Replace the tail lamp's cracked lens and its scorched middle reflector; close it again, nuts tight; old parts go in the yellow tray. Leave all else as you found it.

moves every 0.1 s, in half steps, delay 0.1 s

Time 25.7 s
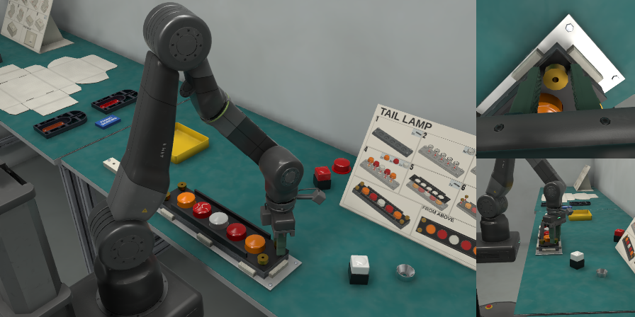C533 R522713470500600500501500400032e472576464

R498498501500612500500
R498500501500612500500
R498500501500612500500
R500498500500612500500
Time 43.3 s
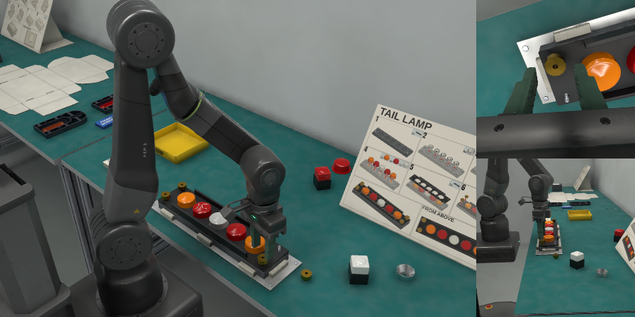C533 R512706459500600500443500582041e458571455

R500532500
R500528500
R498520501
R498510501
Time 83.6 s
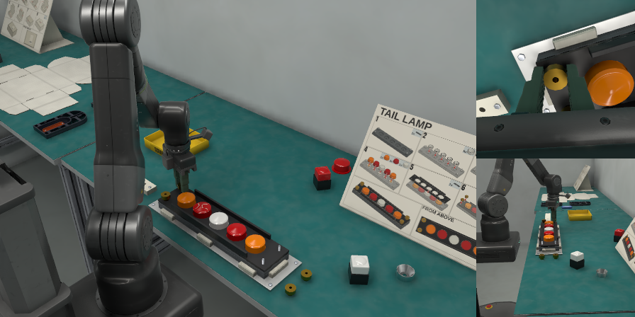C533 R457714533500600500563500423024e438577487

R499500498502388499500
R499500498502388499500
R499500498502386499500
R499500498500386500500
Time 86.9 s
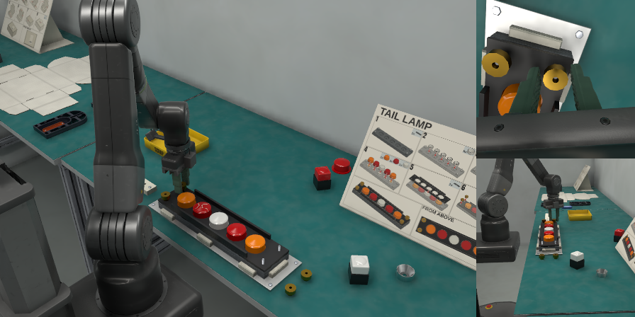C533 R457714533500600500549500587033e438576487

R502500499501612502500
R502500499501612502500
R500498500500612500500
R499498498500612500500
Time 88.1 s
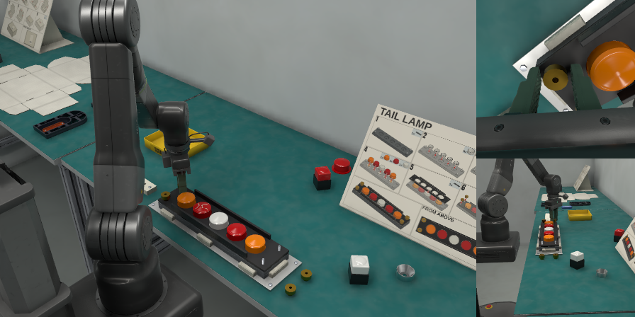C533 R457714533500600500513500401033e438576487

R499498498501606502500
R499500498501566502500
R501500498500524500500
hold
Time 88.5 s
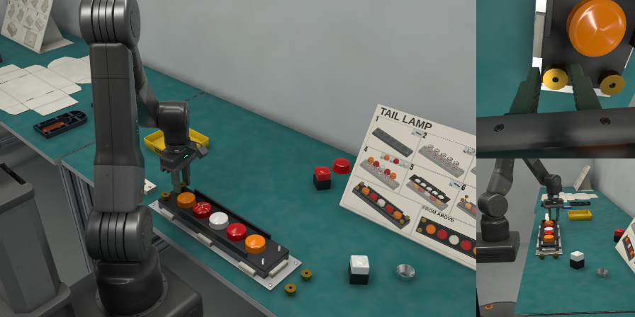C533 R457713533500600500446500416033e438576487

R499498498500500500468
hold
hold
hold
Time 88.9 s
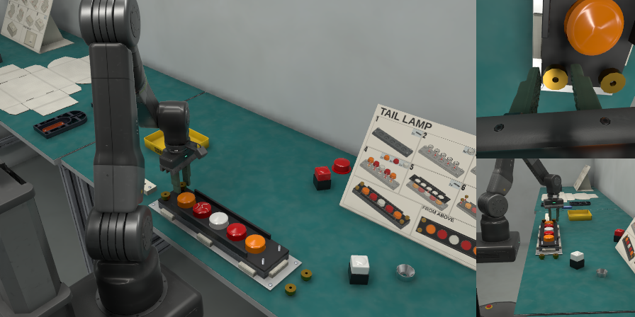C533 R457713533500600500444500417026e438576487

hold
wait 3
R501500498500454500500
R501500498500406500500
R502500499502388499500
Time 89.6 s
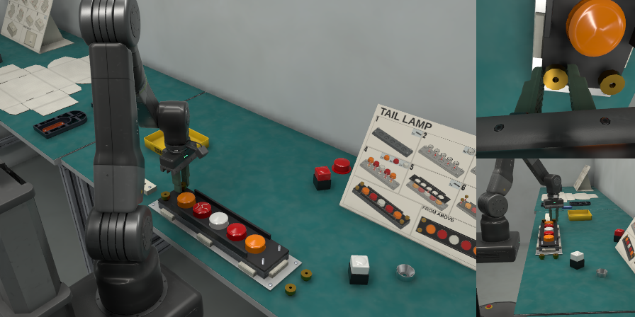C533 R457713533500600500455500410025e438576487

R502500499502388499500
R502500499502388499500
R502500499502388499500
R502500499502388499500
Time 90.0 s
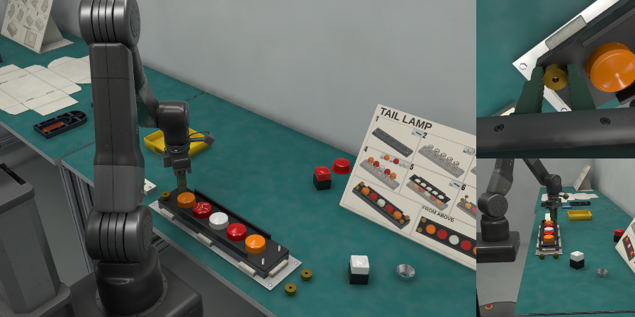C533 R457713533500600500536500407025e438576487

R500500500502388499500
R500500500502388499500
R500500500500388500500
R500500500500386500500
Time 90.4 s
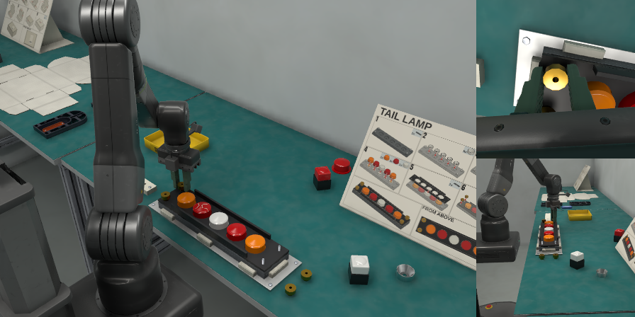C533 R457713533500600500593500464025e438576487

R500500500500386500500
R500500500500388500500
R500500500500388500500
R500500500500388500500
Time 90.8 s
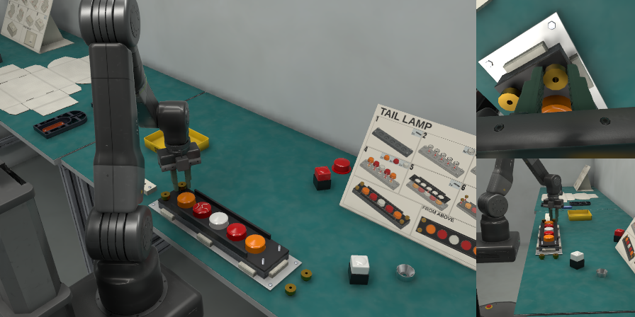C533 R457713533500600500589500545025e438576487

R500500500500388500500
R500500500500388500500
R500500500500386500500
R500500500500386500500
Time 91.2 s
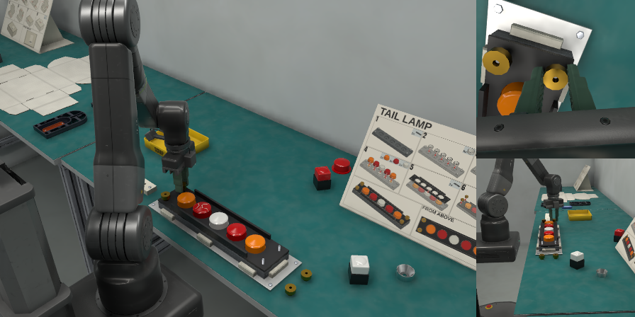C533 R457713533500600500527500596025e438576487

R499500498500388500500
R499500498500388500500
R499500498500388500500
R499500498500388500500
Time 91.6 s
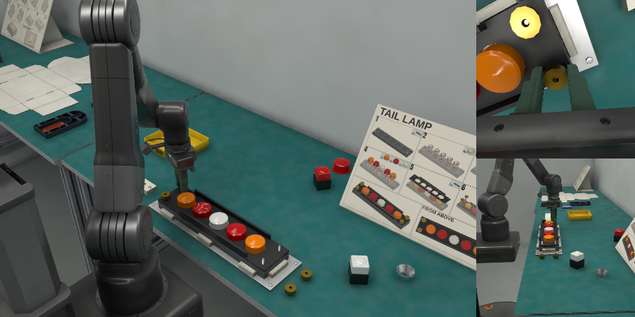C533 R457713533500600500438500578025e438576487

R499500498500394500510
R499500498500434500507
R499500498500476500500
hold
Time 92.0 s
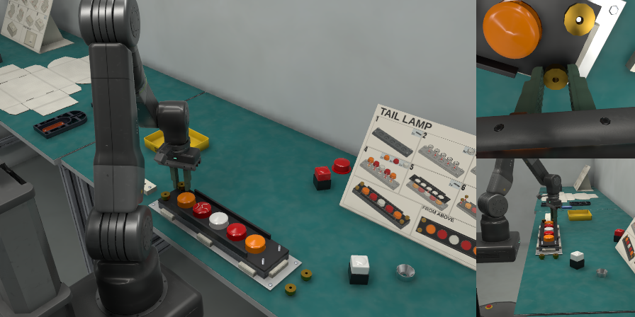C533 R457713533500600500404500529033e438576487

R502500499500508500500
R502498499500546500500
R500498500500588500500
R499500498500608500500
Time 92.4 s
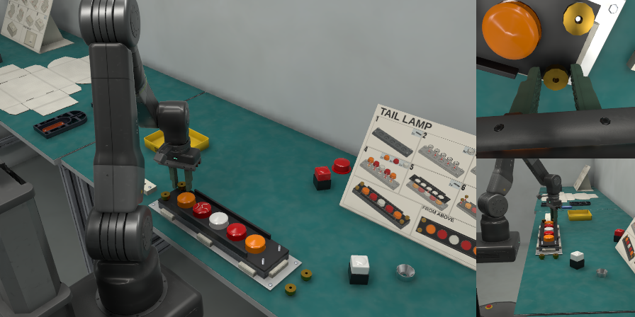C533 R457713533500600500409500542032e438576487

R499500498500612500500
R501498498500614500500
R501498498500612500500
R499500498500612500500
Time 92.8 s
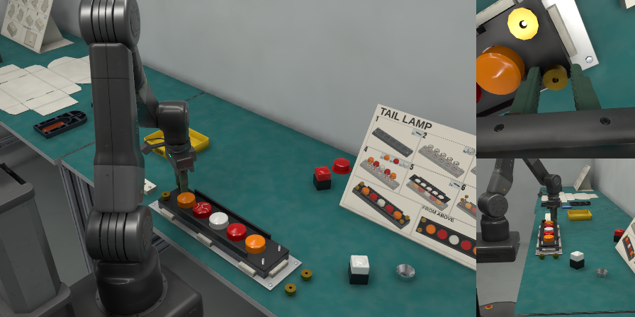C533 R457713533500600500468500595032e438576487

R500500500500612500500
R500500500500612500500
R499498498500612500500
R499498498500612500500
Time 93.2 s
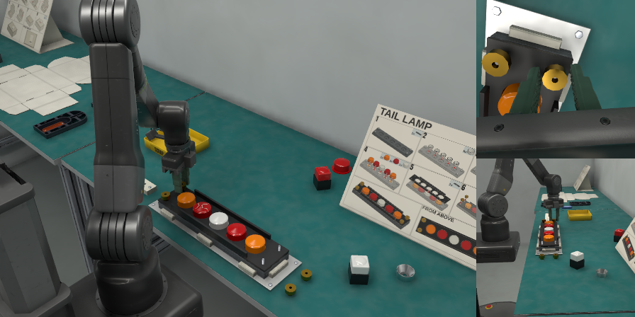C533 R457713533500600500549500587032e438576487

R501500498500614500500
R501500498500614500500
R499500498500612500500
R500498500500612500500
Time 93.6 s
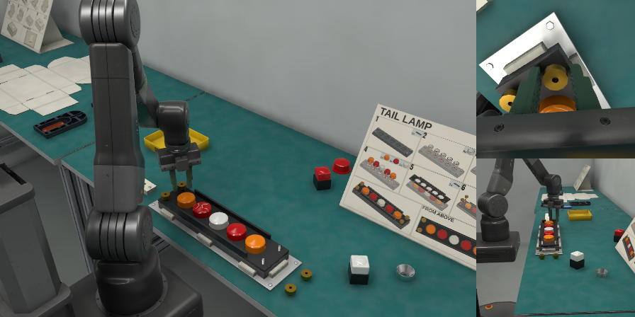C533 R457713533500600500599500512032e438576487

R500498500500612500500
R501500498500612500500
R499500498500612500500
R499500498500612500500
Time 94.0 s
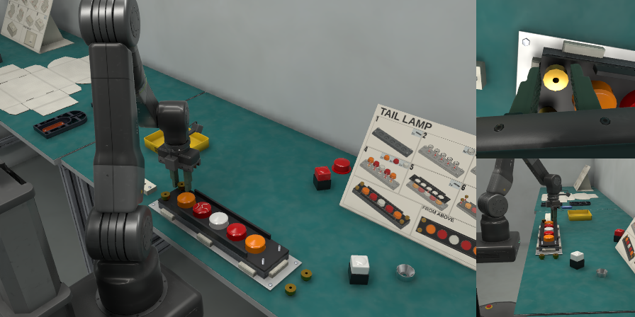C533 R457713533500600500576499434032e438576487

R500498500502612499500
R501498498502612499500
R501498498501612502500
R500500500501614502500
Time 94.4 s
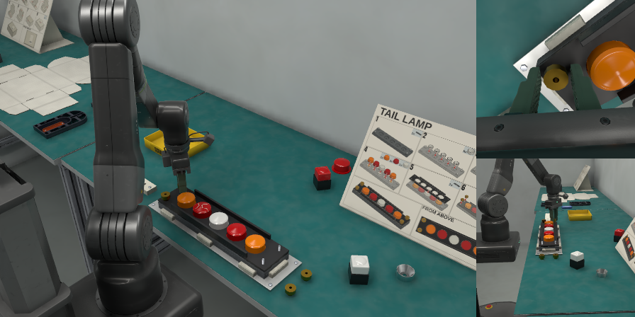C533 R457713533501600500513500401032e438576487

R500500500500606500500
R499500498500566500500
R499500498500524500500
hold
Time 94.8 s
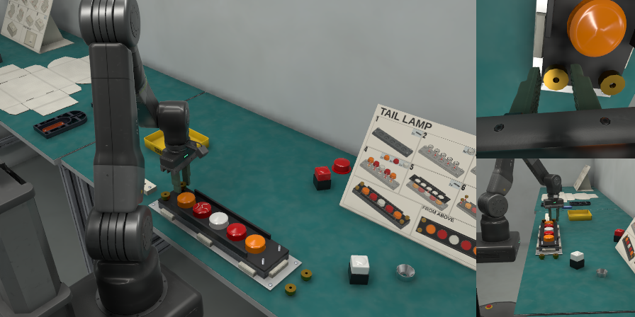C533 R457713533500600500446500416032e438576487

R499498498500500500468
R501498498
hold
hold
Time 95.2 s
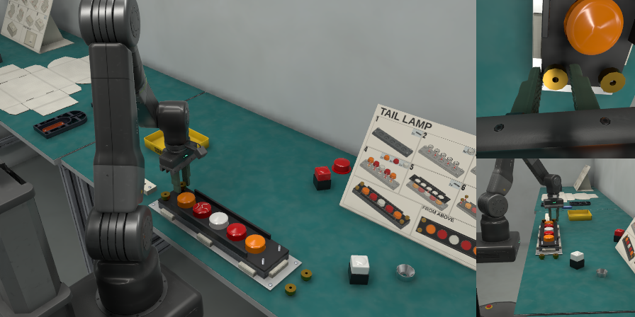C533 R457713533500600500444500417025e438576487

hold
hold
R502500499500452500500
R502500499500406500500
R502500499500388500500
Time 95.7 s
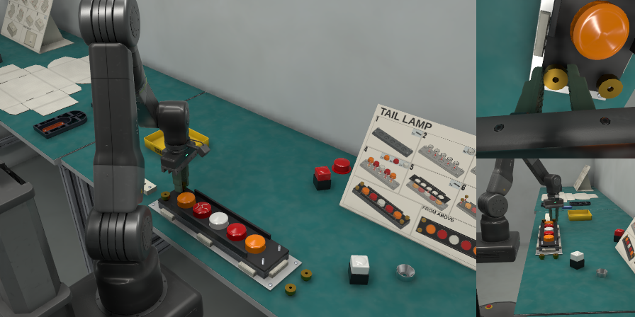C533 R457713533500600500465500406025e438576487

R502500499500388500500
R502500499500386500500
R502500499500386500500
R502500499502386499500
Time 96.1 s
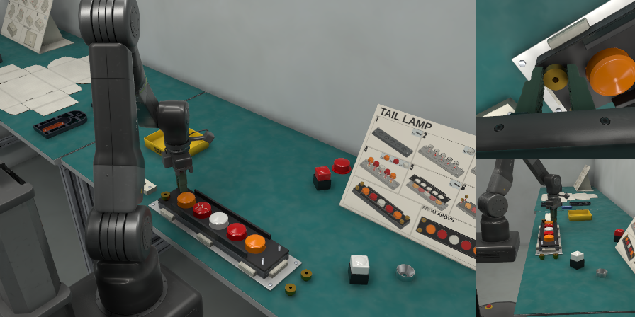C533 R457713533500600500545500411025e438576487

R502500499502386499500
R500500500500386500500
R500500500500386500500
R500500500500388500500
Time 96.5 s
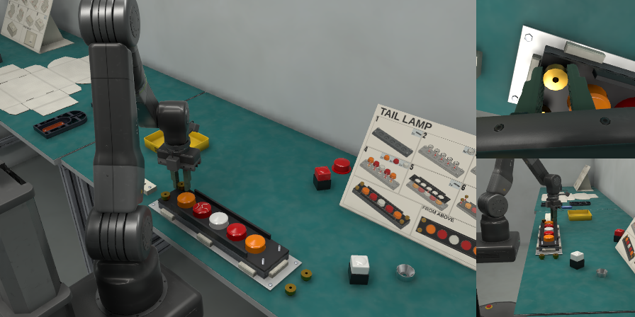C533 R457713533500600500597500474025e438576487

R502500499500388500500
R502500499500388500500
R500500500500388500500
R500500500500388500500
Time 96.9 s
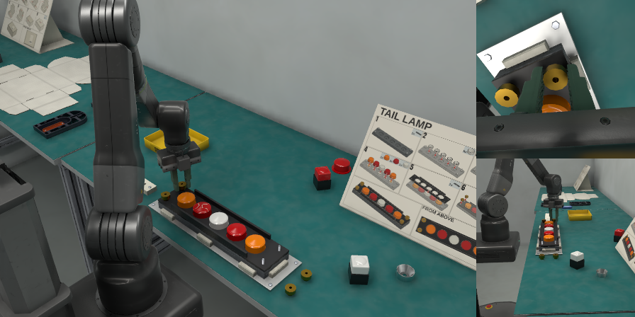C533 R457713533500600500578500562025e438576487

R500500500500386500500
R500500500500386500500
R500500500502388499500
R499500498502388499500
